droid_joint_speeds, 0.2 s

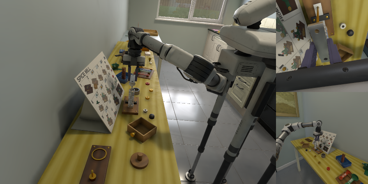R joints -55 115 77 99 70 106 -139, 711 45 1031, -1 19 -98, -100 -4 0, 24. Torso joints 546. Camera 664 874 1402, 1 -88 -48, -99 -6 8

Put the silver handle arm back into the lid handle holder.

[0.00, -0.01, 0.01, 0.02, 0.01, -0.01, -0.01, 1.00, 0.000]
